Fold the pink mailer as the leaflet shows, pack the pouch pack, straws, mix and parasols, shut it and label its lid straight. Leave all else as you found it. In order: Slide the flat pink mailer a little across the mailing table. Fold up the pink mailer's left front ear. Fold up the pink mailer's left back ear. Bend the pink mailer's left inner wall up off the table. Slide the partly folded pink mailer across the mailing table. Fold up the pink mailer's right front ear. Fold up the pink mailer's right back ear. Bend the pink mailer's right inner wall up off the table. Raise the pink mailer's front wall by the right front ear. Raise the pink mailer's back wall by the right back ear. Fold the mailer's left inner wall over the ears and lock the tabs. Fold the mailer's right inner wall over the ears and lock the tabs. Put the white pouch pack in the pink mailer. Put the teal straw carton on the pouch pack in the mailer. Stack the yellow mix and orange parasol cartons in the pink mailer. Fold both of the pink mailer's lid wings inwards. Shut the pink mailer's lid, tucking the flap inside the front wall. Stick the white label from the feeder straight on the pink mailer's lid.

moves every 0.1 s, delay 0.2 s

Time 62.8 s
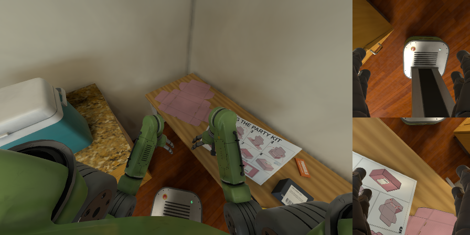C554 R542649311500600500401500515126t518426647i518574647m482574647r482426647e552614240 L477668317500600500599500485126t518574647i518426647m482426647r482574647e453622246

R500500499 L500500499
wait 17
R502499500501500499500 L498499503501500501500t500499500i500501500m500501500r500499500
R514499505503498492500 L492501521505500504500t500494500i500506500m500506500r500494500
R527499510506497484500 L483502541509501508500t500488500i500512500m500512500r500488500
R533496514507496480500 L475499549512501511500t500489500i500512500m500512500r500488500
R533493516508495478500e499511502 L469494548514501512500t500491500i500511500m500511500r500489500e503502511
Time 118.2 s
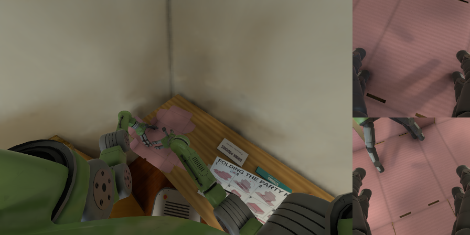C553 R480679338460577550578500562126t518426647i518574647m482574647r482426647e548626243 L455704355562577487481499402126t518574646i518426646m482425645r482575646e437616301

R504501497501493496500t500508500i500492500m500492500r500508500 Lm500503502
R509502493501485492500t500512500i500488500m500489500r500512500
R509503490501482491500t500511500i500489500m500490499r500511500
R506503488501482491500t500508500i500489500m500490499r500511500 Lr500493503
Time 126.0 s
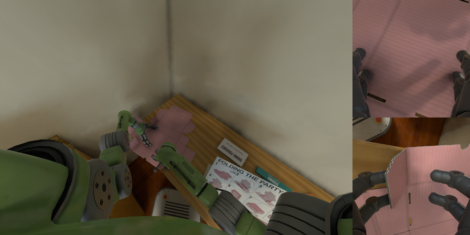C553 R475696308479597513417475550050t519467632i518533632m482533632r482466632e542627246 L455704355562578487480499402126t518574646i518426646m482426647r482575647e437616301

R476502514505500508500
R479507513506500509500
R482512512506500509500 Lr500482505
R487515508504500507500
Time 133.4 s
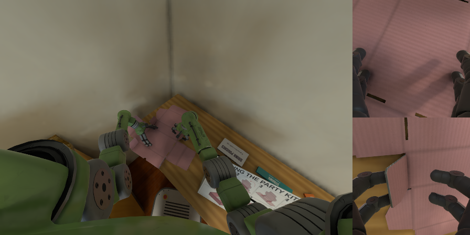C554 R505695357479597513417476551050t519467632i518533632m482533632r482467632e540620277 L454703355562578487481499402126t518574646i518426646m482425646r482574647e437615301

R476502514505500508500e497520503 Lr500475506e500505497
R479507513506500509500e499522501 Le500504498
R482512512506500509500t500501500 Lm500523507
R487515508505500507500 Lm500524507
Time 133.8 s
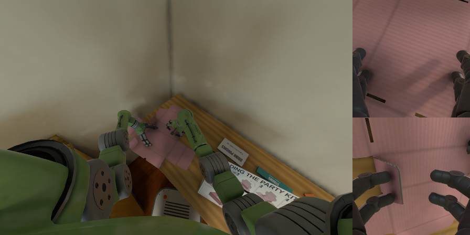C554 R494696363469593519420464549050t518467633i518533632m482533632r482467632e538625279 L454703355562578487481499402126t518574646i518426646m482425646r482574647e437614301

R493517504503500504500 Lr500474506
R498515501501500502500
R501510500
R506489496498500497500t501499500
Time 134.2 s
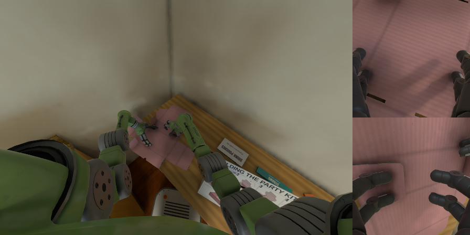C554 R490702366463590523423456547049t518468632i518533632m482533632r482467632e537626281 L454704355562578487481499402126t518574646i518426646m482425646r482574647e437615301

R512465491496500493500
R517456485495500491500
R522463479493500489500
R524477469493500490500 Lm500525506
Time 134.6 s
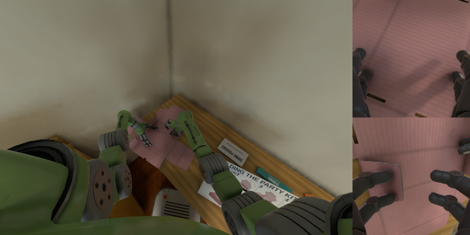C554 R495692362470594519420465549050t519467632i518533632m482533632r482467632e538624278 L454704355562578487481499402126t518574646i518426646m482425646r482574646e437615301

R524490460495500493500
R524498454496500495500 Lr500474507
R524502453496500495500
R523506452497500495500
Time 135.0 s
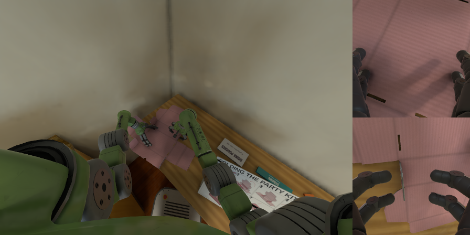C554 R506686346481597512417477551050t519467632i518533632m482533632r482467632e542625265 L454704355562578487481499402126t518574646i518426646m482426646r482574646e437615301

R523510453497500496500
R523515454497500497500
R522519456498500498500
R519525460498500498500
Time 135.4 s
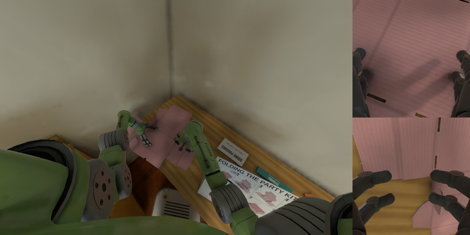C554 R517691324486599509416484552050t519467632i518533632m482533632r482467632e549628247 L454704355562578487481499402126t518574646i518426646m482426646r482574647e437615301

R516530467
R510530480499499499500
R505528492 Lr500473506
R501523499500500499500
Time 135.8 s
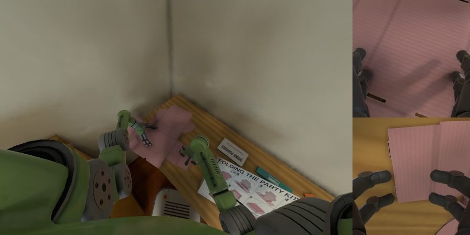C553 R523702312488599507415486551050t519467632i518533632m482533632r482467632e553631235 L454704355562578487481499402126t518574646i518426646m482426646r482574647e437615302

R499518501
R497510502 Lm500526506
R495503503
R494501503t499500500 Lm500526507
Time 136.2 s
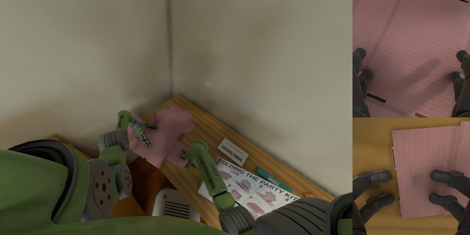C553 R523709312488599507415486551050t519467632i518533632m482533632r482467632e552633236 L454704355562578487481499402126t518574646i518426646m482425646r482574647e437615301

R494501503
R496501502
hold
hold
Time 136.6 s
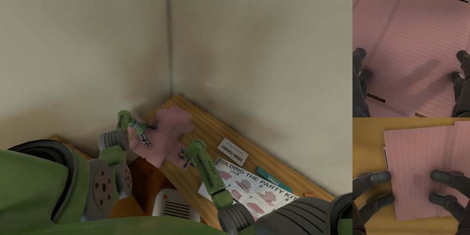C553 R521709313489599507415487551051t518466632i518533632m482533632r482467632e552633238 L454704355562578487481499402126t518574646i518426646m482425646r482574647e437615302

R497501502
Rr500500501 Lm500527506
R497501502
Rt501503500
hold
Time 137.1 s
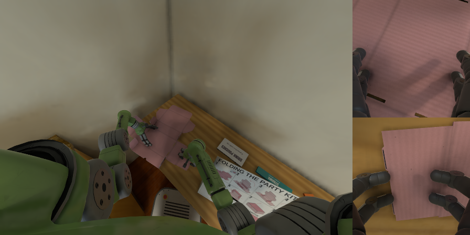C553 R520709314489599507415487551052t518465632i518533632m482533632r482466632e552633238 L454704355562578487481499402126t518574646i518426646m482425646r482574647e437615302

Rt501504500
Rr500502500 Lm500528506
R496500502t500505500
R495498503500500500500r500503500
R495497503499500499500 Lm500528507
R495496503498500497500t499506499r500504500
R494494504496500494500t499507499
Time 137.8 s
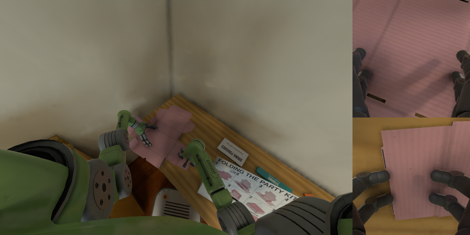C553 R520709314490599506415488551052t519464633i518533632m482533632r482465632e551632239 L454704355561578487481499402126t518574646i518426646m482425646r482574646e437615302

R493492504495500492500t499508498
R492490506494501490500r500506499 Lr500473507
R491490507493501488500t500509497 Lm500529507
R489489507492500486500t500510496r500507498
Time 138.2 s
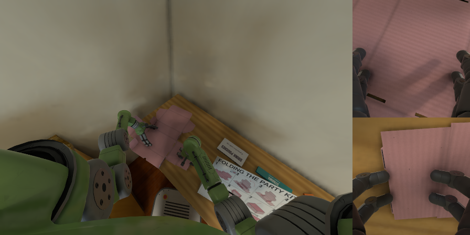C553 R519707314500600499414501551053t518464634i518533632m482533632r482464633e548631246 L454704355561578487481499402126t518574646i518426646m482425646r482574646e437615302

R488489508492500486500t501511496r500508498
R487489509491500486500
R487490509492500486500t501513495r500510497
R486491509494500489500
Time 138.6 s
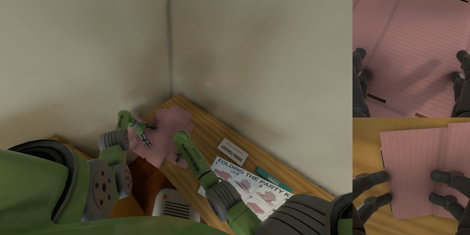C553 R518703315522597487417525550054t518463634i518533632m482533632r482463633e539626260 L454704355561578487481499402126t518574646i518426646m482426647r482574647e437615302

R486492508495500492500t500514494r500511496
R486492508t499515494r500512496 Lr500472506
R487492507500501501500t499515494r500512496
R497489502503501506500t499515495r500512497e509502489
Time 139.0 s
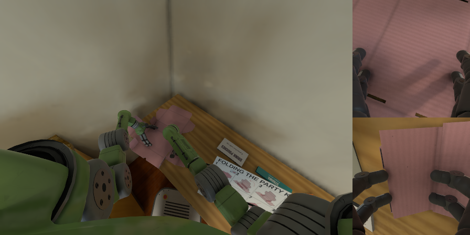C553 R515699317537590478422543546053t519463633i518533632m482533632r482464632e531621269 L454704355561578487480499402126t518574646i518426646m482426647r482574647e437615302

R509487495507501510500t500515496r500500501e524508471
R518497489509501514500t500508498r500494502e533513458 Le501508495
R522509486510500516500t500493503r500493502e534516453
R520519487510500517500t500489504
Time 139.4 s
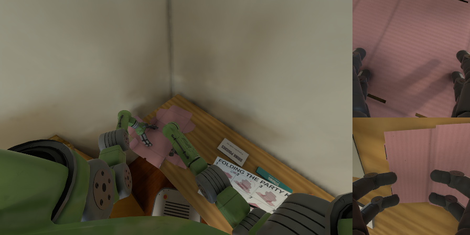C554 R516695316527595484419532549039t518478628i518533632m482533632r482473630e540624259 L455704355562578487480500402126t518574646i518426646m482426647r482574646e437615301

R515523491510500517500
R509524495510500516500r500499501
R504521498510500515500
R498515500508500512500
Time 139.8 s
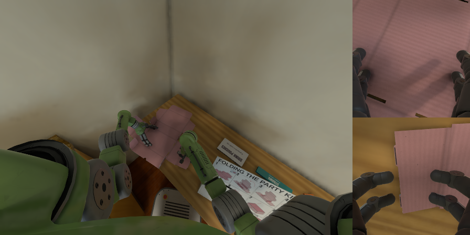C553 R522703312502600498414503551049t518468632i518533632m482533632r482468631e550630241 L454704355562578487480500402126t518574646i518426646m482426647r482574646e437615301

R494509503506500508500
R493504505503500504500 Lr500471507
R493500504501500502500
R494494503
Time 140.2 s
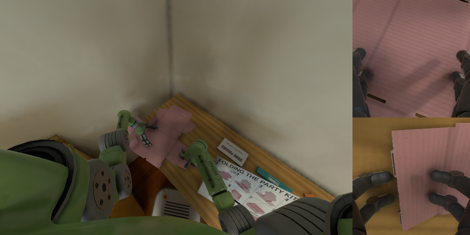C553 R521708313486599508415484551049t518468632i518533632m482533632r482467632e552633236 L454704355562578487480500402126t518574646i518426646m482426647r482574646e437615301

R494488503
R492484505
R488481508
R484480510501500501500
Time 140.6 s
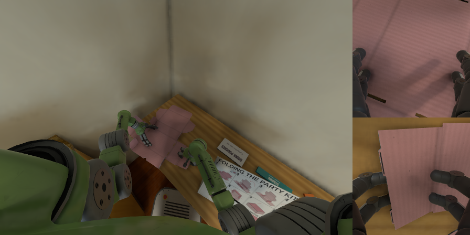C553 R518705315485598509415483550049t518468632i518533632m482533632r482467632e552631237 L454704355562578487480500402126t518574646i518426646m482426647r482574646e437615301

R482480511502500503500 Lm500528506
R482479511502500504500
R482477511502500504500 Lr500470507
R482476511502500503500
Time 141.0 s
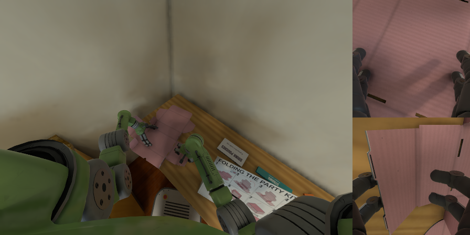C553 R512696319482598511416479550050t518467632i518533632m482533632r482467632e550630241 L454704355562578487480500402126t518574646i518426646m482426647r482574646e437615301

R482477511501500503500
R482480511501500503500
R481483511502500503500t501500500r500501499
R481485511502500503500
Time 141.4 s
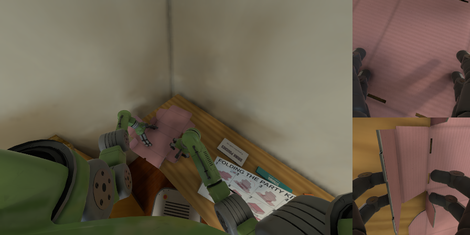C553 R504686323478597513417474550050t518467632i518533632m482533632r482467632e548627245 L454704355562578487480500402126t518574646i518426646m482426647r482575646e437615301

R486487509
R508494497499500499500
R531503483497500496500t500501499 Lr500469507
R541508476497500495500 Lm500527506
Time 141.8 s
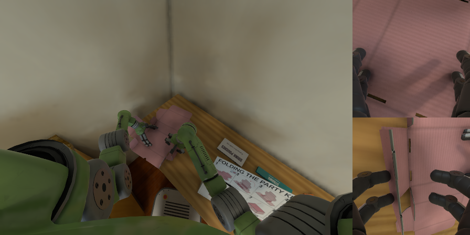C554 R498680327475596515418471549050t519466632i518533632m482533632r482467632e547626248 L455704355562578487480500402126t518574646i518426646m482426647r482575646e437615301

R541508475497500494500t499501500 L503508493
R531501476497500492500 L503497493501502499500e504508489
R518492478498500491500e506497484 L503485493502504500500e507509482
R500478479500500490500 L503478495506510503500m500521504r500481503e511509482
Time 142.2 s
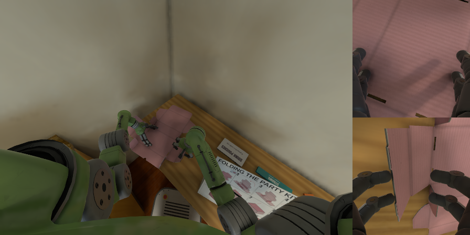C554 R514683317482598511416479550050t519467632i518533632m482533632r482467631e552625237 L454703355562578487480499402126t518574646i518426646m482427647r482571648e438616300

R485468482501501489500e501494498 L502476498509517507500m500490498r500514497e513504487
R473475492501501492500 L501478498510523510500m500478495r500525494e514499491
R467488503499500495500 L502480498511525512500m500477494r500526494
R465493508497500497500 L502481500511525513500m500485496
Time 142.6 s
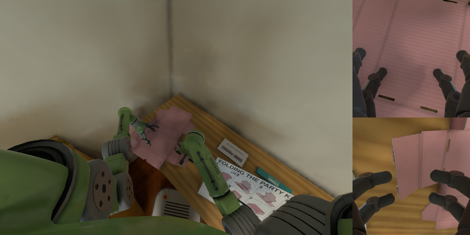C554 R513674309496599512414491551049t518468632i518533632m482533632r482467631e552624237 L455696353552584483462506408126t518574647i518426646m482446652r482553652e444619292

R466495508498500497500 L501484499510523512500
R479496504499500499500 L500489499506515507500m500497499r500503499
R493498499
hold
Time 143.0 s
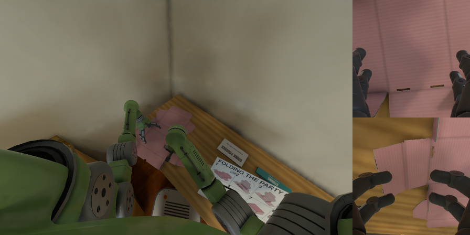C554 R499671312502600509414497551049t518468632i518533632m482533632r482467631e544621246 L455689352530594483431509428126t518574646i518426646m482426647r482573647e449619287

hold
hold
L501500499
R501501499
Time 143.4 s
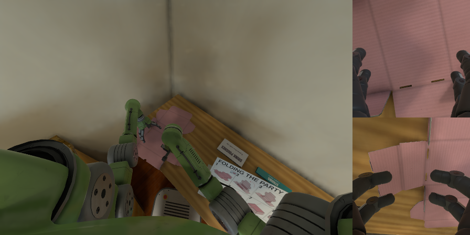C554 R498671312501600509414497551049t518468632i518533632m482533632r482467631e544621246 L455689353529594482430509429126t518574646i518426646m482426647r482574647e449619288

hold
R502500498
hold
hold
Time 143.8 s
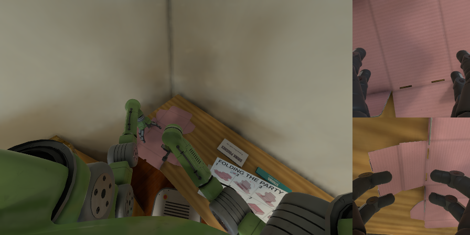C554 R498671312501600509414497551049t518468632i518533632m482533632r482467631e544621246 L455689352529594482430509429126t518574646i518426646m482426647r482574647e449619288

hold
Rt500498502i500502502m500502502r500498502
Rt500489509i500511509m500510509r500489509
Rt500479514i500525515m500525515r500474515
Rt500465512i500533513m500532513r500467513
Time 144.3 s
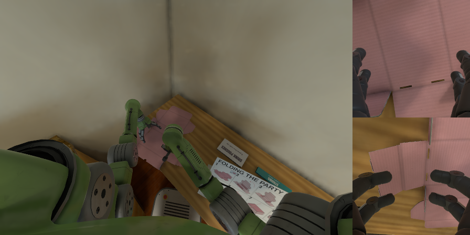C554 R499671312501600509414497551052t518466633i518534633m482534633r482466633e544621246 L455689352529594482430509429126t518574646i518426646m482426647r482574647e449619288

Ri500528506m500529506r500471506
Rt500482501i500517501m500518501r500483501
Rt500492499i500507499
Rm500502500
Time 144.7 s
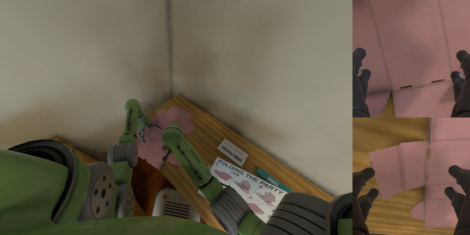C554 R499671312501600509414497551122t518432647i518569647m482570647r482430647e544621246 L455689352529594482430509429126t518574646i518426646m482426647r482574647e449619288

hold
R495502497t500510500i500495500m500494500r500506500 L498496496502505500500
R486506493500500499500t500513500i500489500m500489500r500512500 L494489491506514500500
R480509491t500512500i500488500m500489500r500511500 L491485487508520500500
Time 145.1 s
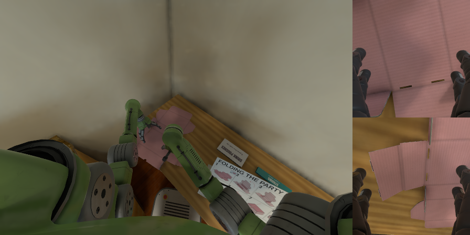C554 R498672312501600509414497551126t518426647i518573647m482574647r482426647e544621246 L455689352529594482429509430126t518574646i518426646m482426647r482574647e449619287

R477510490499500499500t500507499i500489499m500490499r500511499 L490484485508522500500
R478510490t500505500i500489500m500490500r500511500 L490484485507522499500
R480510491500500499500t500505500i500489500m500489500r500511500 L490484486507522499500
R483511493t500505500i500488500m500489500r500512500 L492488489506517500500
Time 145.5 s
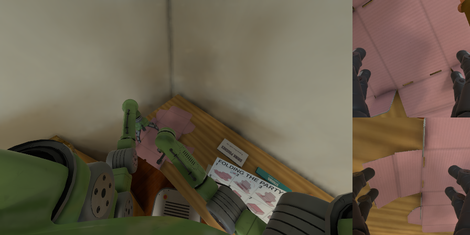C554 R489676309503600508414499551102t518441647i518559647m482560647r482441647e540621248 L451683347525596485412516455126t518574646i518426646m482426647r482574647e449620280

R485512493500500500500t500506500i500488500m500489500r500512500 L497494494503508500500
R488513494t500507500i500488500m500489500r500512500 L500498498500502500500
R492514496t500508500i500488500m500489500r500512500
R494514497t500509500i500488500m500489500r500512500
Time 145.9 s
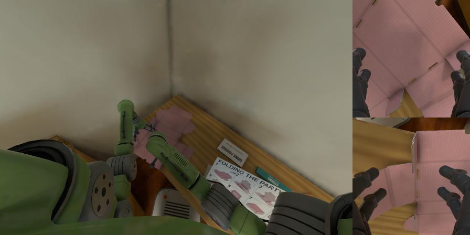C554 R482681306505600508414500551082t518448647i518545647m482547647r482455647e537623250 L448679344522597488405519474126t518574646i518426646m482426647r482574647e450620276

R497514497500500500500t500509500i500495500m500488500r500505500
R499516498t500509500i500495500m500495500r500505500
R500516498t500510500i500496500m500495500r500504500
R501515499t500502500i500496499m500496499r500505499
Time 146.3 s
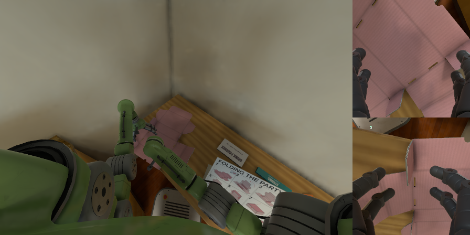C554 R480688305505600508414501551060t518458647i518534647m482534647r482466647e535625250 L448679344522597487405519474126t518574646i518426646m482426647r482574647e450620276

R501516499t500510498i500483496m500482496r500517496
R501512499t500504500i500499500m500499500r500501500
R501505499t500507499i500493499m500493499r500507499
Rt500500501i500507502m500508502r500492502
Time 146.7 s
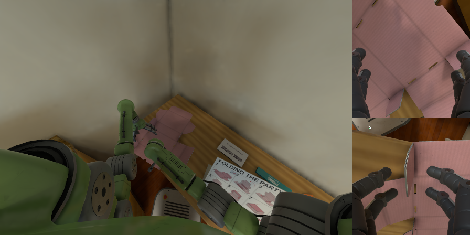C554 R480695304505600507414501551041t518467646i518525645m482524645r482476645e535627250 L448679344522597487405518474126t518574646i518426646m482426647r482574647e450620276

Rm500505501
Rr500494501
hold
hold
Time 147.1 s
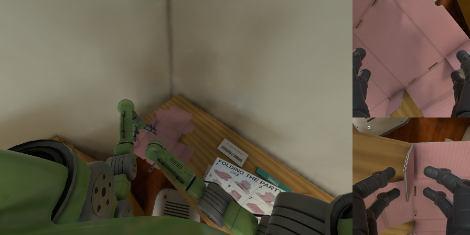C554 R480695305505600508414500551043t518469647i518529647m482529647r482471647e535627250 L448679344522597487405519474126t518574646i518426646m482426647r482574647e450620276

hold
R500499498
hold
R501499499
hold
Rt500503500i500497500m500497500r500503500
